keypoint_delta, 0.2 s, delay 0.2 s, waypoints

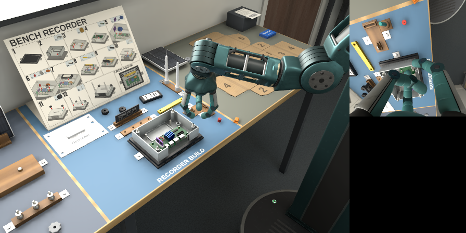R 76 601 725, -1 100 -1, -4 -1 -100, 29, tips 0 29 106, 17 10 152, -17 10 152. Base. Camera 1486, 0 65 76, 100 -1 0

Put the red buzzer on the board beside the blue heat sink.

R538514527515500495490501508t500500501i500500500m500500500 B500500500
